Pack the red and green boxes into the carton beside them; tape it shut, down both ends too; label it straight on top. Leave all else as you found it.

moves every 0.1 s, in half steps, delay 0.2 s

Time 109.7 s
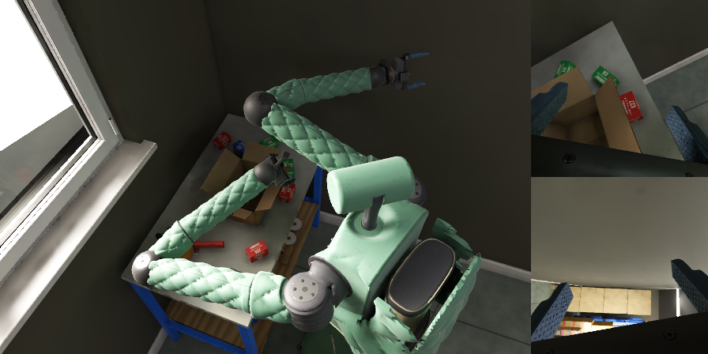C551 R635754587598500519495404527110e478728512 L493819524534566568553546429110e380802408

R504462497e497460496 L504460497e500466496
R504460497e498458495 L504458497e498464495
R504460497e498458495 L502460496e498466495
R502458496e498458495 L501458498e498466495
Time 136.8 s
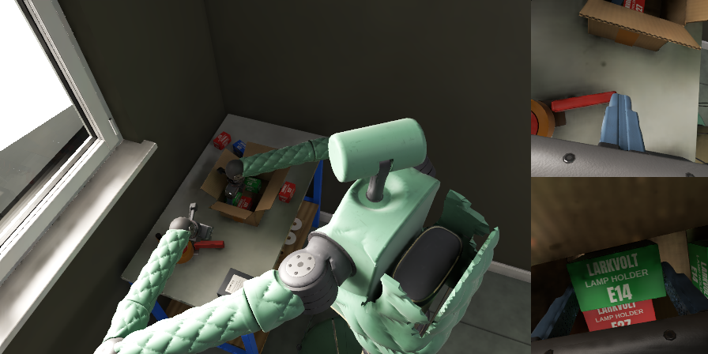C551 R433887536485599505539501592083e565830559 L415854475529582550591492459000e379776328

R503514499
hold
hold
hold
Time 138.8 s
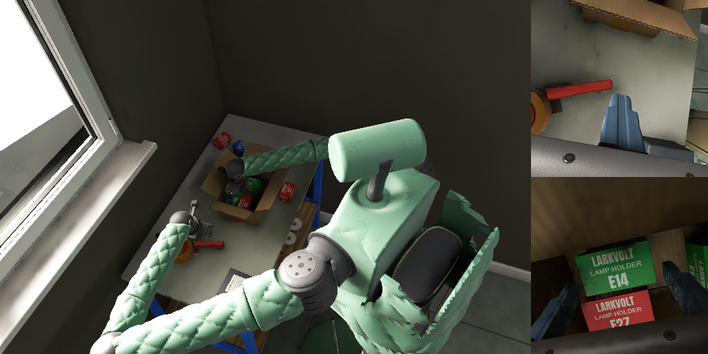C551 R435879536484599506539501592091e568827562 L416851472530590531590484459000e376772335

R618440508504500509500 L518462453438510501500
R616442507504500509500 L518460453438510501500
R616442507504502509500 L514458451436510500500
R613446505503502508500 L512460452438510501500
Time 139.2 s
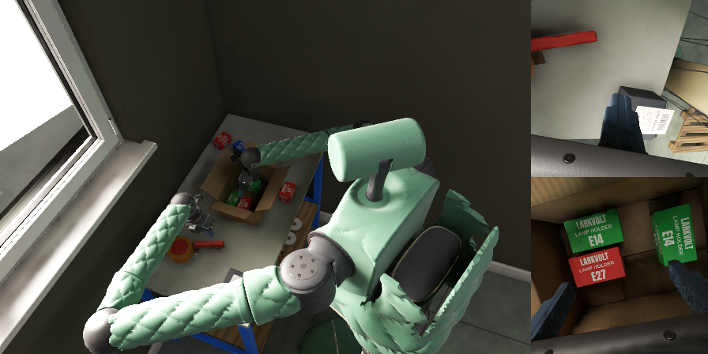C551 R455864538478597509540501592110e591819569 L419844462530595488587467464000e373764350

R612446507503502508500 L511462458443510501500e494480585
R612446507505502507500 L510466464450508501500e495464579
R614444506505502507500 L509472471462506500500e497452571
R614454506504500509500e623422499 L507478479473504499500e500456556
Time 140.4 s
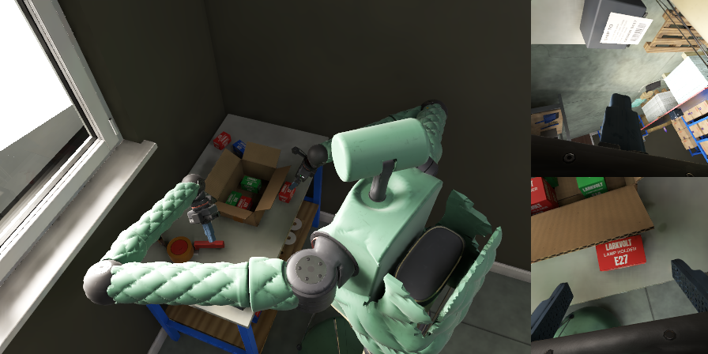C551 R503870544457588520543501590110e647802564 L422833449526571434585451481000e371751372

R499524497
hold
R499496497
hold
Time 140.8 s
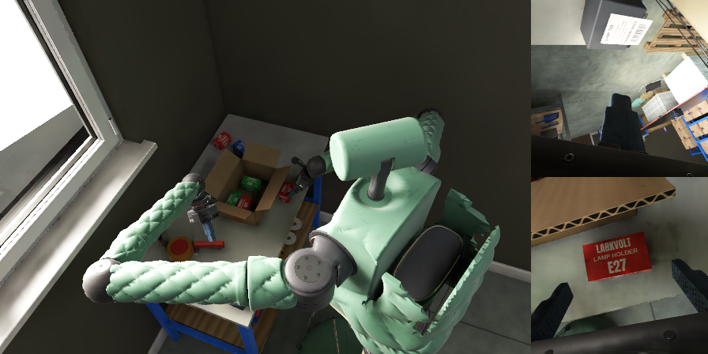C551 R502881545455587521543501590110e647806562 L423833449526571434585451481000e371751372

L499498497
hold
R497496496 L500498496
L499498493
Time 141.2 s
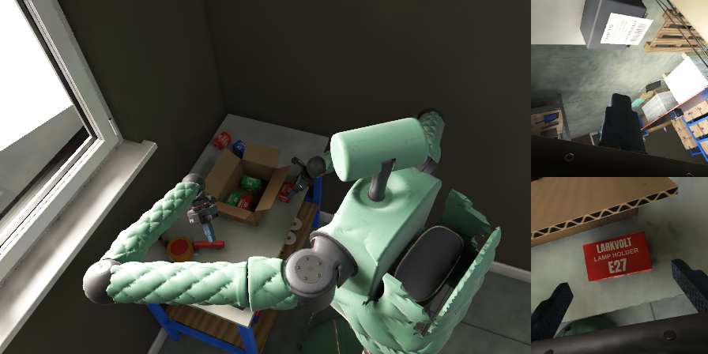C551 R502881545455587521543501590110e647806562 L422833449526571434585451481000e371751372

hold
hold
R499498497 L499498497
R499498497
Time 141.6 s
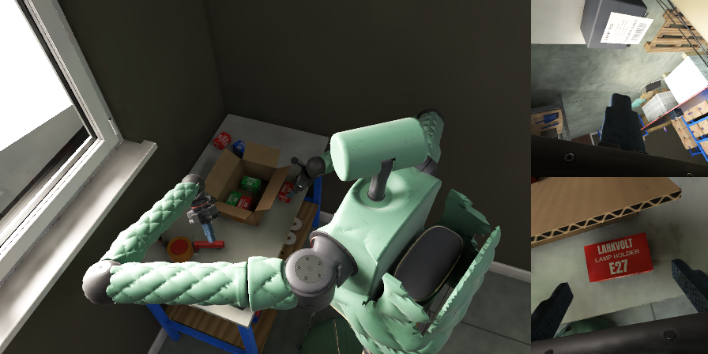C551 R501881545455587521543501590110e646806562 L422833449526571434585451481000e371751371

R496506500e485508503
R487522502e476518503
R481534506
R477538508
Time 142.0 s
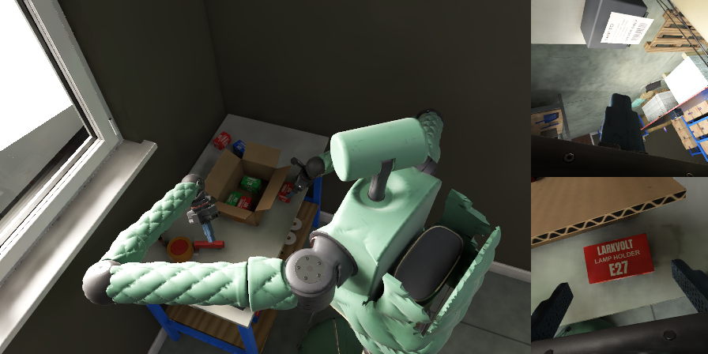C551 R500883546455587521543501590110e645808562 L422833449526571434585451481000e371751371

R478538507
R483532507
R486524504
hold
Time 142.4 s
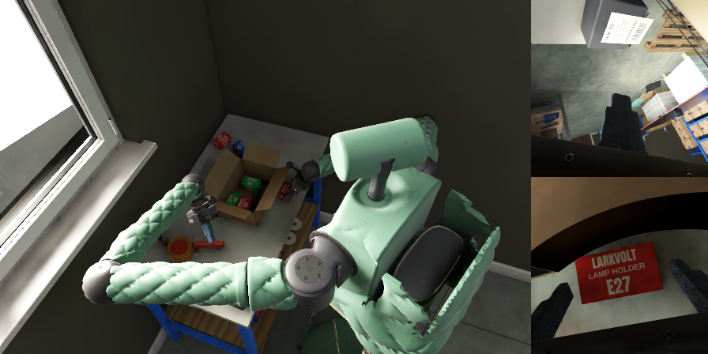C551 R495892548455587521543501590110e640814561 L422833449526571434585451481000e371751371

hold
R502496496502500501471
hold
R499498497
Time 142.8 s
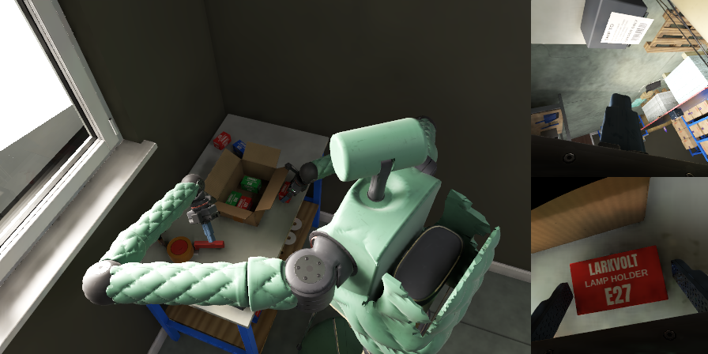C551 R494894548455587521543501590110e640815561 L422833449526571434585451481000e371751371

hold
hold
hold
R501496498
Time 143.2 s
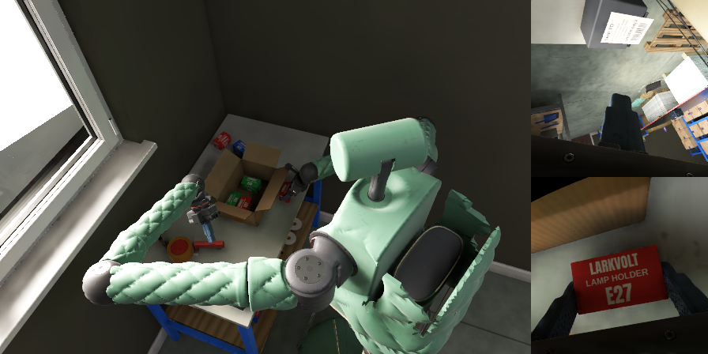C551 R494894548454586521543501590084e639815561 L422833449526571434585451481000e371751371

R509484496501500498496
R519470490
R533460481
R547458475
R545462474
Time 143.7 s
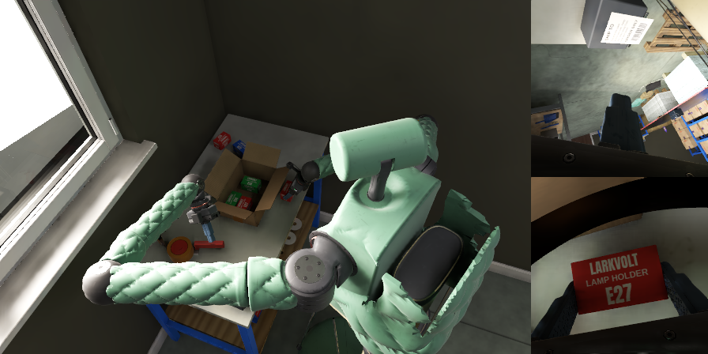C551 R498889546455587521543500590083e643811561 L422833449526571434585451481000e371751371

R535472480
R517484489
R505494496
hold
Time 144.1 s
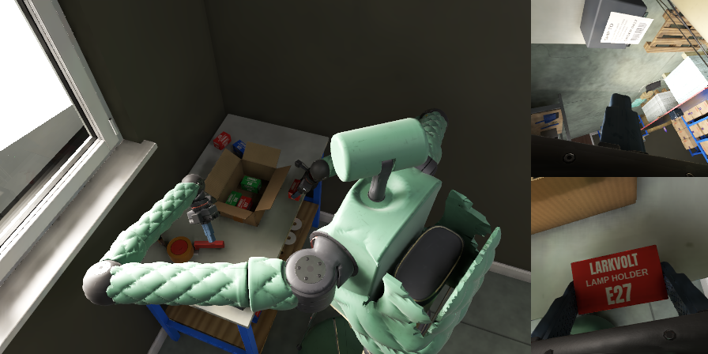C551 R506883543455587521543500590083e649805561 L422832449526571434585451481000e371751371

hold
hold
hold
hold
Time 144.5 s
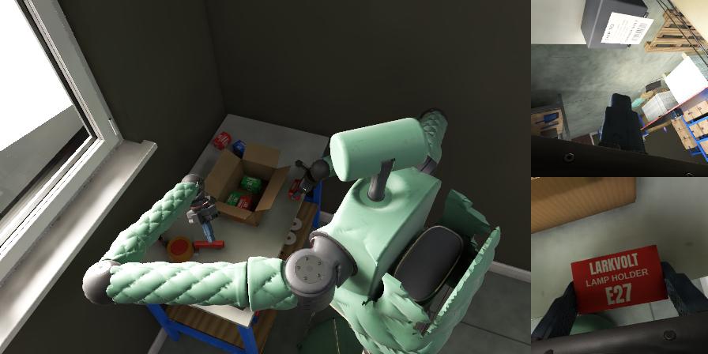C551 R506883543455587521543500590083e650805561 L422833449526571434585451481000e371751371

R503496495
hold
hold
hold
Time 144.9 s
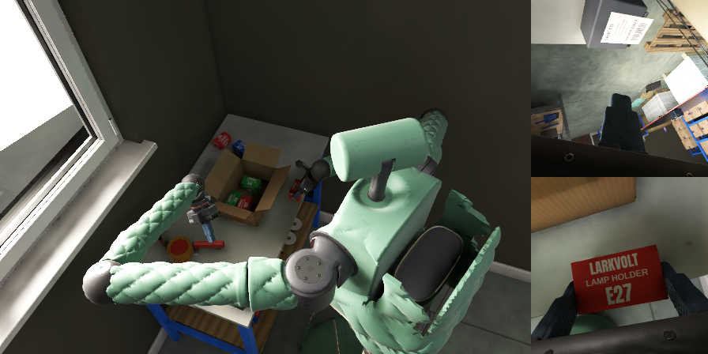C551 R506883542455587521543500590083e650805561 L422833449526571434585451481000e371751371

R501474498 L498504504509498500500
R501444498 L496512512521496500500
R500414496e499464520 L494522520536496501500
R498390495e497456523 L493530530547494500500
R499378497499498502500e498450521 L492534537555492499500
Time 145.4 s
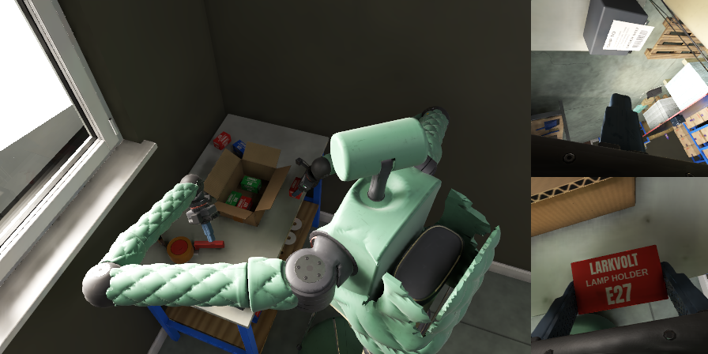C551 R506875543455587521543500590083e650800563 L421835451527577443585453477000e371753366

R497376496 L490536540559490499500
R480382496500498500500 L489536542562490499500
R455400495 L488534544562490499500
R422452493500498500500 L487532545561490500500e512532434
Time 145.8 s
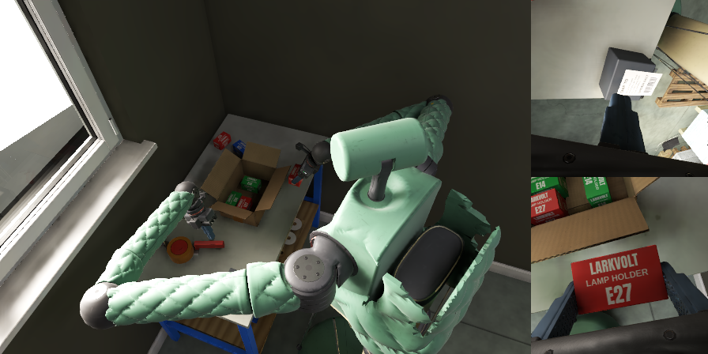C551 R506849542454586521542501591083e650790567 L420843460530593480587465465000e372759350

R396504491 L487530545561490500500
R387536491502498501500 L489526542557490499500
R387550488e378584499 L492524537553492498500
R388552489501498503500 L495516527541494499500
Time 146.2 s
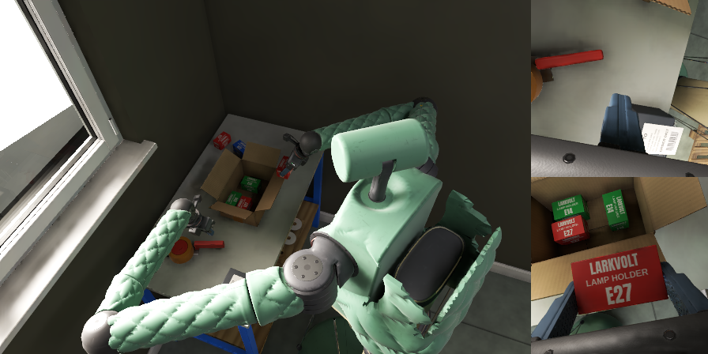C551 R487842541454587520541501591083e629805570 L417850470530592524590482459000e375766336

R393552489 L497506514527494501500
R395552490500498500500 L501502507515496501500
R395552490
R394552492501498503500
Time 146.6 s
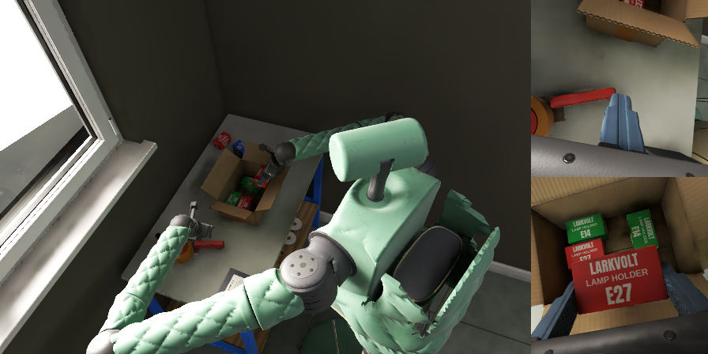C551 R462854539454587519540501592083e604820568 L415853475529583549591492460000e378770329

R395554492501498503500
R411552494e410532478
R429552494e425526479
R463548497
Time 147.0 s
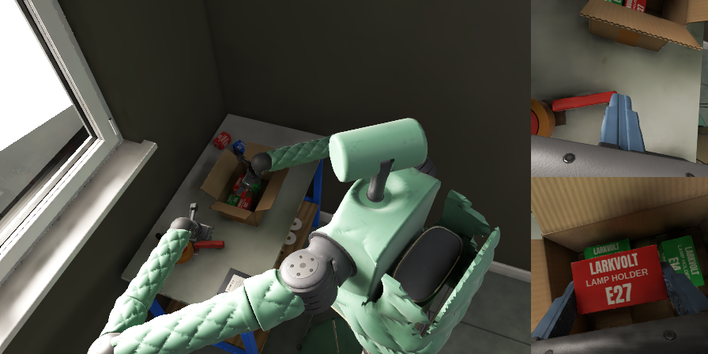C551 R439866537453587518538501592083e583829563 L415854475528582550591492460000e378771329

R493540501
R506536501
R506528501500500500510
R504516500500500500508
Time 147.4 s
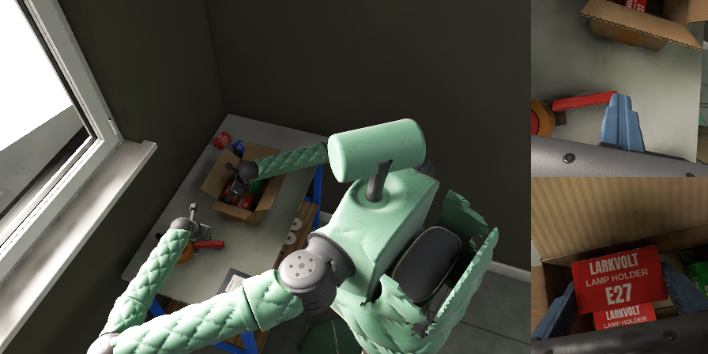C551 R431877537453586519538501592083e579833559 L415854475528582550591492460000e378771329

R502504501
hold
hold
hold
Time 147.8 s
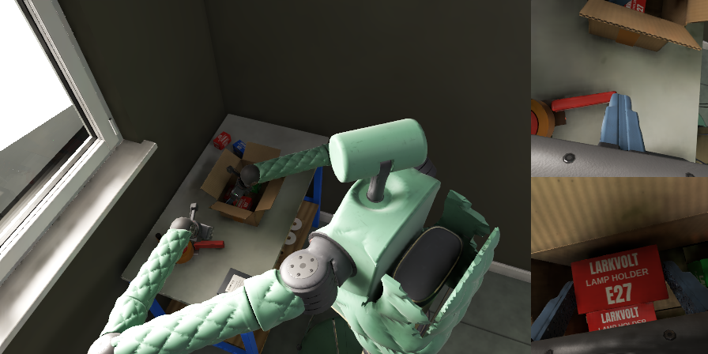C551 R431880536453586518538501592091e579834559 L415854475528582550591492460000e378771329

hold
hold
hold
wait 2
R504498502 L505498503
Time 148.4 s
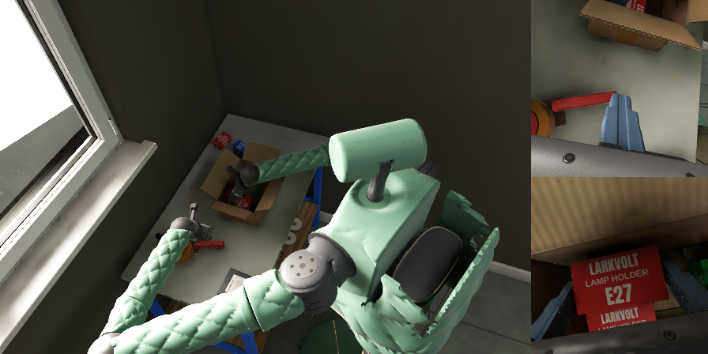C551 R431880537453586518538501592091e579834559 L415854475528582550591492460000e378771329

hold
R504498502
L504496500
hold
R503494499
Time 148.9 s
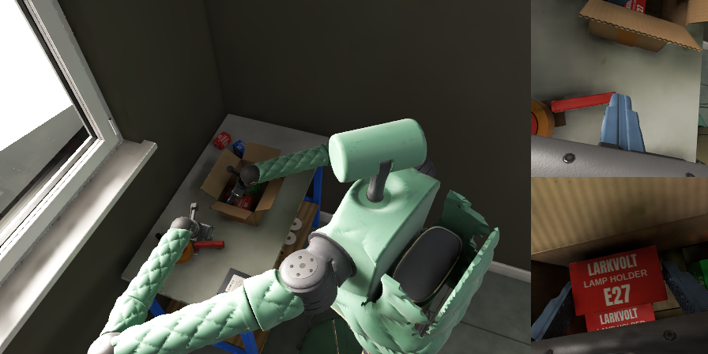C551 R431880537453586518538501592091e580834559 L416854476528582550591492460000e378771330

R503476499
R503454504
R501438523
R496426546500502500500e486462527
R491424572500506500500e484454530
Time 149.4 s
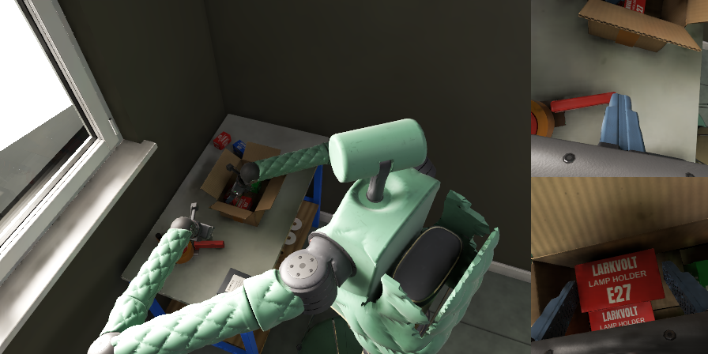C551 R431874538453586518538501592091e579831561 L416854476529582550591492460000e378771330

R487424593500506500519
R487426602500506500500
R488430604500508500500
R487436606500508500500
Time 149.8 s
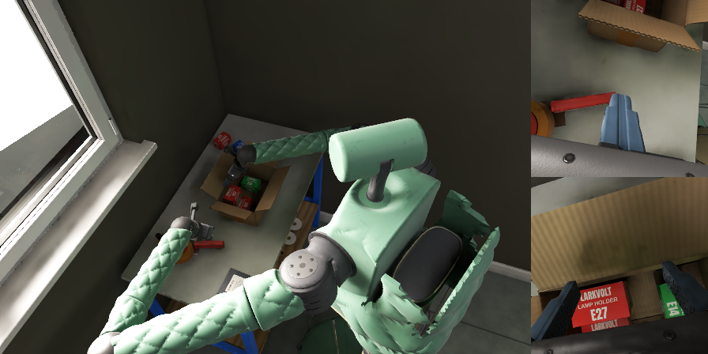C551 R429858555454586520542501591091e578821568 L416854476529582550591492460000e378771330

R487446611500508500500
R487460615500508500500
R486472621500508500500e467468515
R485484623500508500500e463472510
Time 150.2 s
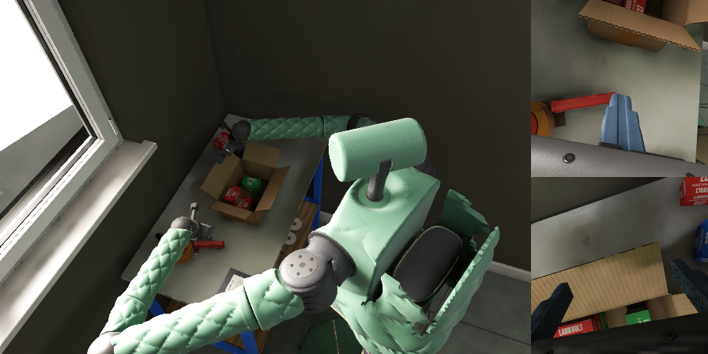C551 R425846579455587522547501588110e575813572 L416854476528582550591492460000e378771330

R486494621502508501500e459478505
R485498623502506501500
R485500623502506501500
R486516617500508500500
